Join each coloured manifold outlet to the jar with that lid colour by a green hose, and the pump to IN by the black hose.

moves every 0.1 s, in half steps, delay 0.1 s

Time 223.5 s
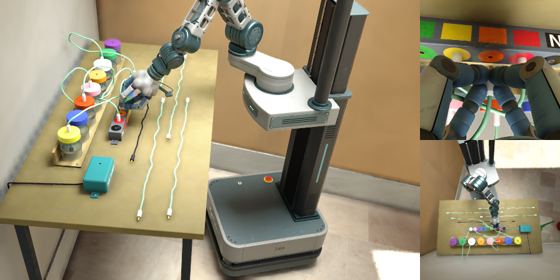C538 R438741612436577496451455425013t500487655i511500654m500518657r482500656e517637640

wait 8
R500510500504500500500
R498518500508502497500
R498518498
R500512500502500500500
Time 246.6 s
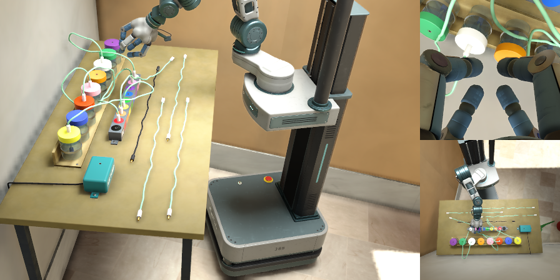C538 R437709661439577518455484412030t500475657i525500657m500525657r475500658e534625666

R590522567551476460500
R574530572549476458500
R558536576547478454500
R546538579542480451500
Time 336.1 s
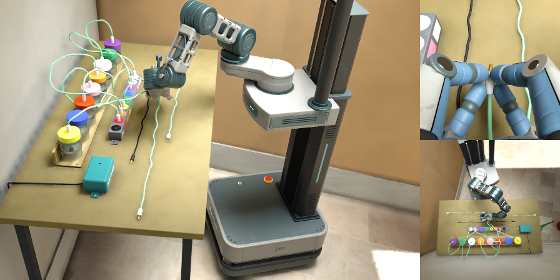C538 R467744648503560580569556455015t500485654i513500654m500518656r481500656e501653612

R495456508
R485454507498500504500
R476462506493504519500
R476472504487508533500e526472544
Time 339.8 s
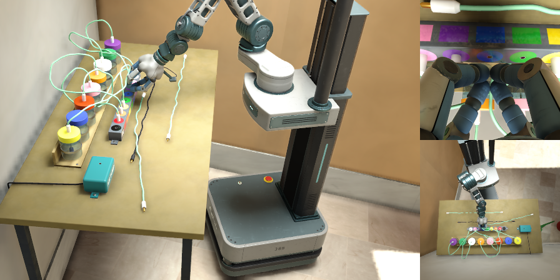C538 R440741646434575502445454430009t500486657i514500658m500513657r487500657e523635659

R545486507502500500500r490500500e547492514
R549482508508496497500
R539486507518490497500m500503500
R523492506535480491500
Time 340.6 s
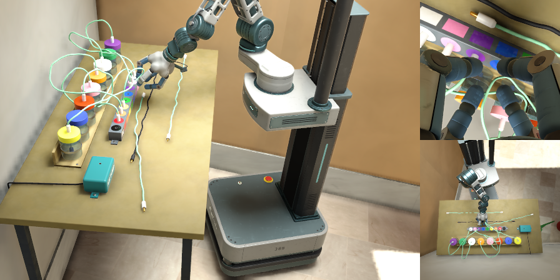C538 R451737648440578518461490409031t500475657i524500658m500525657r476500658e531632657

R506496502554468478500
R504496502554466476500
R504498502554466474500
R504498502552468472500
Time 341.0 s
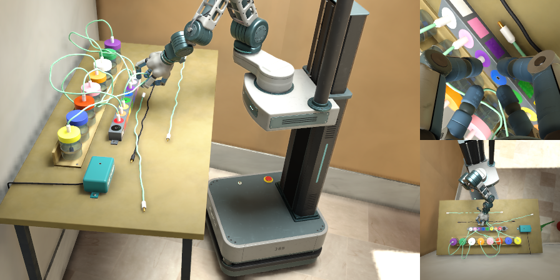C538 R452736649446577534486532406031t500475657i524500658m500525657r476500658e526633649

R504496504552470470500
R502496504552470468500
R502498504549468466500
R502498504547470462500
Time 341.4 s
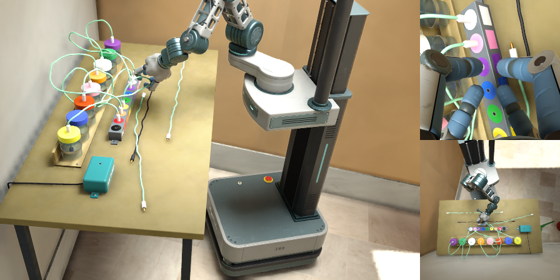C538 R453736650454573551517563424031t500475657i524500658m500525657r476500658e521635640

R500498506547470460500e470526452
R498498506547472460500
R496500506547472458500
R492502505545474456500
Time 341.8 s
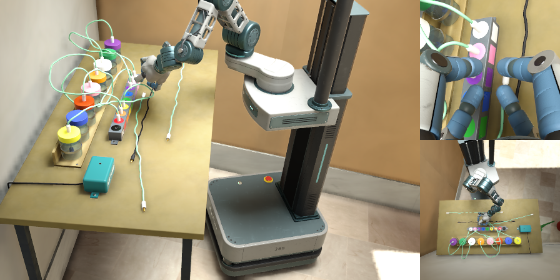C538 R454735652462566565550574454031t500475657i524500658m500525657r476500658e515640630

R488504503543476457500
R484506503537480461500
R482508501530484468500
R488508501517490481500
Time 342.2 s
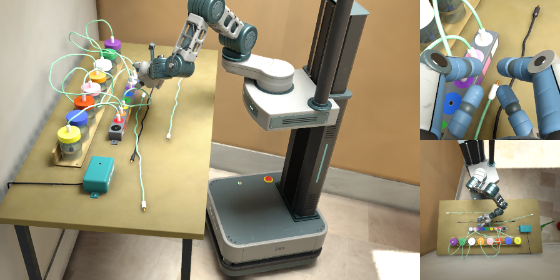C538 R451736653469556577576563484031t500475657i524500658m500525657r476500658e507646619

hold
hold
hold
hold
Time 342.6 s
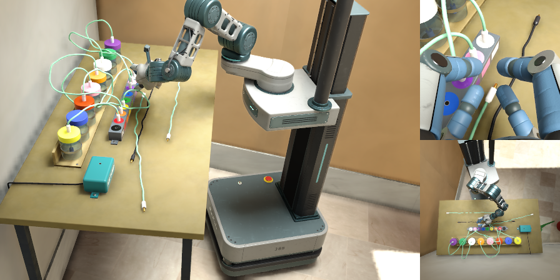C538 R450736653470554578580559490031t500475657i524500658m500525657r476500658e504649616

R501524508
R501552516500502500500r499500500
R497570516e475550490
R495572512500502500500e475556490
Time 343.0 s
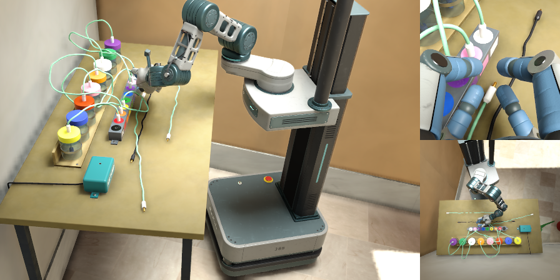C538 R450743655471554579580559489031t500475657i524500658m500525657r475500657e502652615

R497564508e481552491
R496550502e485536489
R498526500
hold
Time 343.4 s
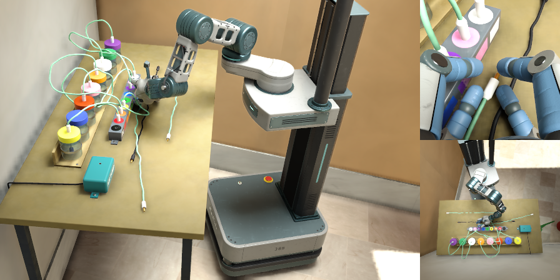C538 R450755657471554579580559488029t500476657i524500658m500524657r475500658e498662613

hold
R496508498t500505500i494500500m500496501r506500500
R496512498t500503500i498500499m500500501r502500499
Rt500504499i493500497m500496499r506500498
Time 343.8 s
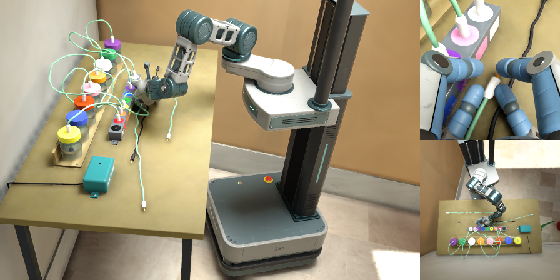C538 R450755657471554579580559488023t500478657i522500658m500520656r478500657e498663613

Rt500506497i489500495m500492496r509500496
Rt500505498m500493497
R498504500i494500498
R500494500
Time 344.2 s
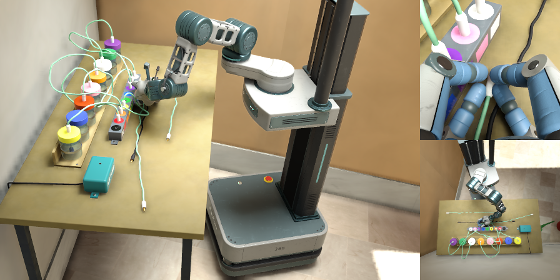C538 R449756656471554579580559488014t500484655i512500653m500516655r481500656e497663613

R504484500
R512472499t500501500m500495498r508500497
R518466499
R514476499i499500500
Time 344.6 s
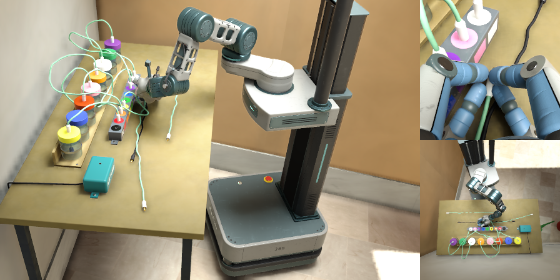C538 R451752656471555579580559488013t500484655i511500653m500517655r481500656e499660613

R506490502m500494498
Rr508500497
Rt500501500
Ri499500500
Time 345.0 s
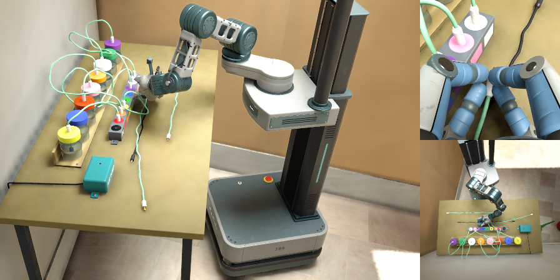C538 R452750656471554579580559489013t500485655i511500653m500517656r481500656e501658614

Rm500493497
Rr509500496
hold
Rm500493497
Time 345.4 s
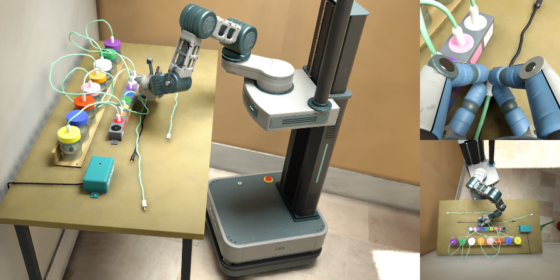C538 R452750656471554579580559488012t500485655i510500653m500517656r482500657e501658614

hold
hold
hold
Rt500501499
hold
Rt500501500i499500500
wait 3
Ri499500499m500492497
hold
hold
Ri499500500
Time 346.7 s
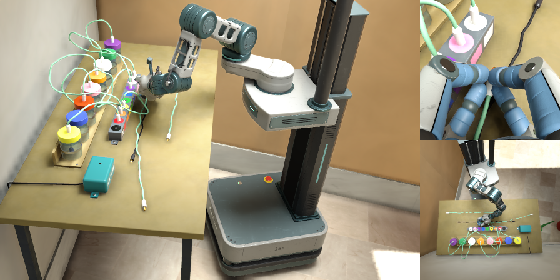C538 R452750656471554579580559488011t500486655i510500653m500516656r482500657e501658614

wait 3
Rt500501499
Rr510500496
R512500497
R528500496t500501500
R540498495498500504500
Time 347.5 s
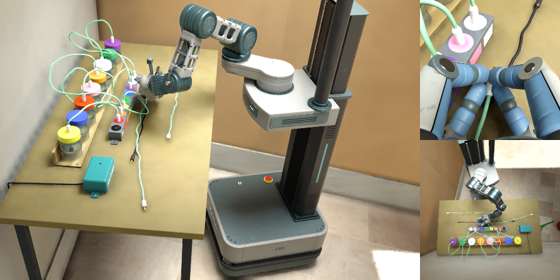C538 R453750656471554579580559488011t500486655i510500654m500516656r482500657e501657614

R542498495497498508500
R536498497495496514500
R530498498492494523500i498500500e542490505
R526496498488496527500e543492509
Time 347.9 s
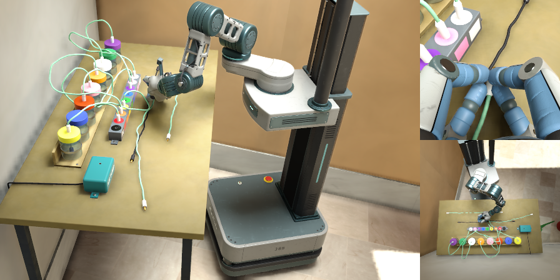C538 R461750655466554577576564489011t500486655i510500654m500516656r482500657e508654612

R524496500486496529500i498500499e542490505
R524496500486496527500i500500499m500494498r508500497e540494503
R524496498486498527500t500498501i503500501m500497499r505500498e542496505
R528494500484504523500
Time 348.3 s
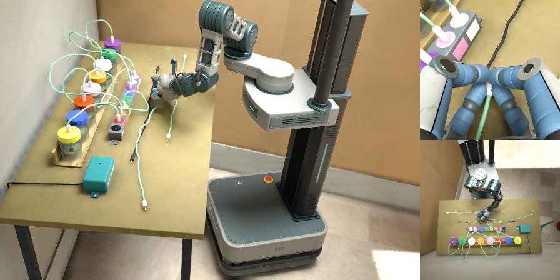C538 R466749655453552571562577485011t500486655i509500654m500516657r482500657e517653613

R530492500481508520500t500499501m500496498r506500498
R530490500483514509500t500503499i496500499m500491496r510500496
R530490500486520499500i496500498
R524492498489524489500t500503498i496500498r505500497
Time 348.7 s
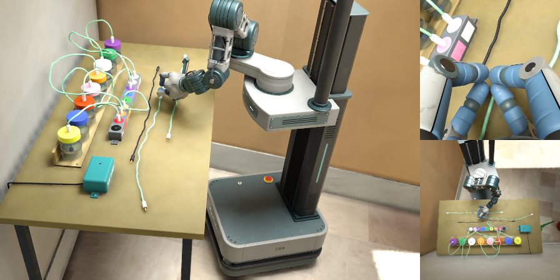C538 R472747654449553567550582473009t500485656i511500655m500513655r487500655e524649616

R520492498493526483500t500497501i505500502m500504502r495500502
R516492499496524478500t500499501i501500501m500500501r499500501
R514492499498524476500i499500500m500499499r501500500
R514494499500522476500t500504498i494500497m500493496r507500497
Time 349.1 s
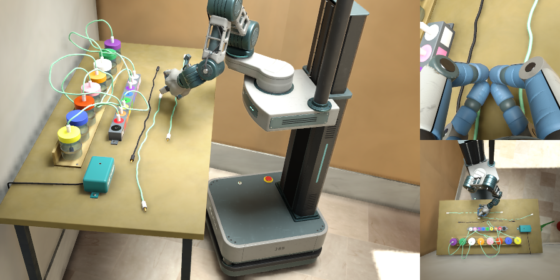C538 R477746654467562571552575459010t500485656i512500655m500514656r487500656e521644622

R512494501502522478500t500504498i494500497m500494497
R512494499504522478500
R512496499506522475500t500499501i501500501m500500501r499500501
R512496501506520475500
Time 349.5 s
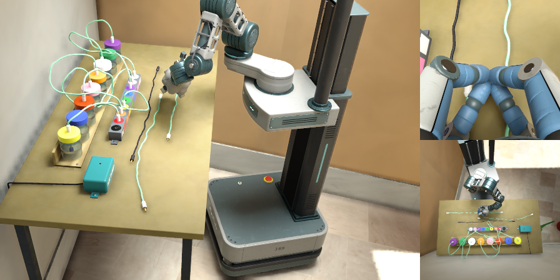C538 R480745654489565575556566451006t500487655i510500655m500512655r489500655e516644622

R512494501506520475500t500498502i503500503m500502502r497500503
R516492501506516479500t500499500i500500501m500499500r500500501
R518492501505512484500t500501501i502500501m500500501r499500501
R514494501503508490500t500502500i498500499m500498499r502500499
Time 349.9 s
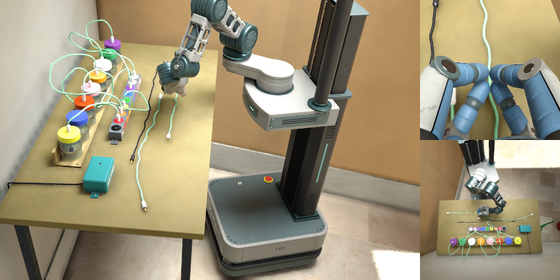C538 R483743654510562578560558445010t500485657i513500657m500514657r487500657e509647620

R506498502t500501501i501500501m500500501r499500501
hold
hold
hold
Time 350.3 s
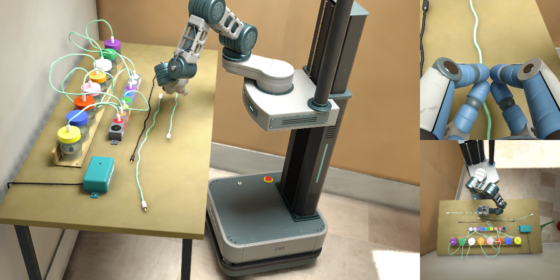C538 R485743654516560578561556444009t500486658i513500658m500514658r486500658e507647619

R482490499500498500500t500491500i509500500m500509500r491500500
R462478497500494500500t500489500i511500500m500511500r489500500
R437472495500480500500
R423474494502470500500
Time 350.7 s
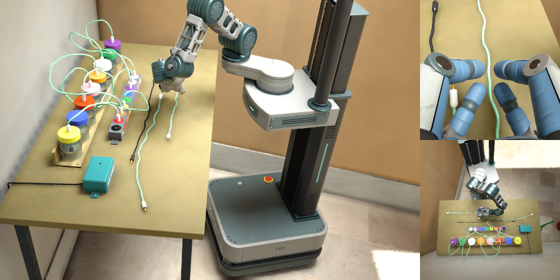C538 R480740654514561578563556446025t500477658i522500658m500522658r478500658e506647619

R429480496502476500500
R446490496502488502500
R470496498
hold
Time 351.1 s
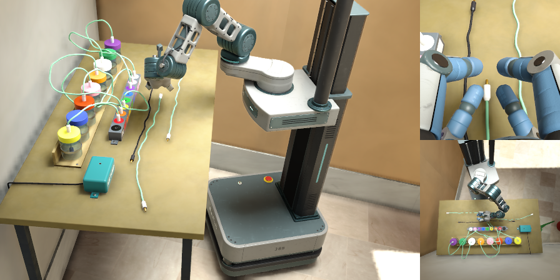C538 R467736653503560580569556455030t500475658i524500658m500524658r475500658e503648616

R500500500500498500500
hold
hold
R500526500
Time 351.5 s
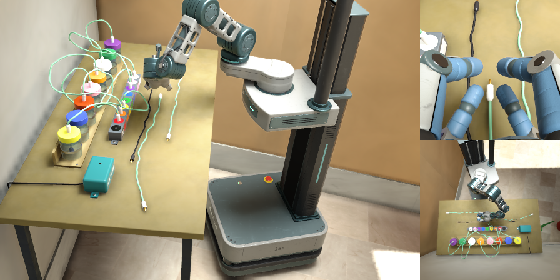C538 R466736653502560580570556456031t500475658i525500658m500525658r475500658e502648616

R500552500e490532495
R500570506500498500500e486544495
R501572512
R501562512
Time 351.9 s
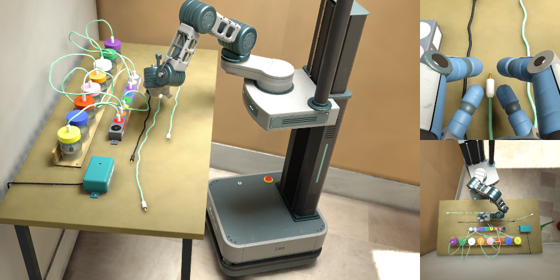C538 R466747654502560580570557456031t500475658i525500658m500525658r475500658e500654615

R501546508
R500528506
R500514502
Rm500501500r499500500
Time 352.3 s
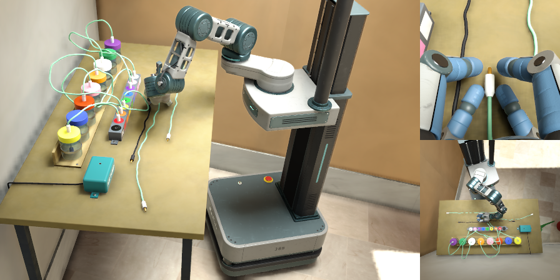C538 R467755656502560580570557456029t500475658i525500658m500523657r477500657e497660614

R498506500
Rm500504501r497500501
Rr496500501
Rm500505502r495500502
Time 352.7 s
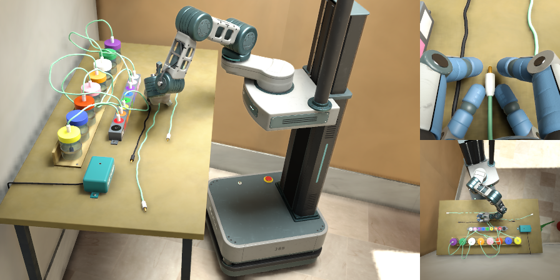C538 R466756656502560580570557456027t500475658i525500658m500521656r479500656e497660614

Rt500511500i494500500m500493502r507500502
R500508500r508500501
R500508502t500506500i494500500m500503501r498500501
Rt500503499i494500499
R500504504t500503498i496500498m500495498r505500498
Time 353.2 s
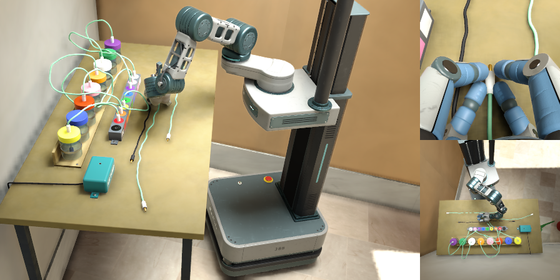C538 R466756655501560580569557456015t500485658i519500658m500518658r482500658e497660614

R500500502t500506497i493500496m500490497r510500497
R500490502t500506497i492500496m500488496r512500496
R500478502i494500497m500488495r512500495
R496456500t500500501i500500499m500492497r508500497
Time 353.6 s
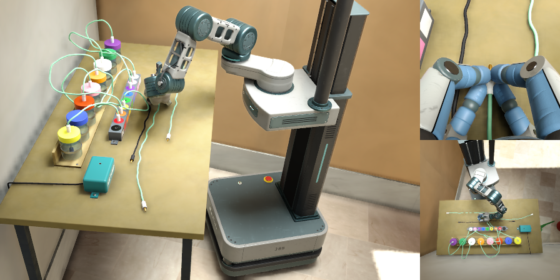C538 R466755656501560580570557456010t500490655i513500655m500518658r482500658e497660614

R490436497t500499501i502500501m500493498r506500498
R488442495
R494470496t500501499i498500499m500491496r509500496
Rt500503498i494500497m500487494r512500494
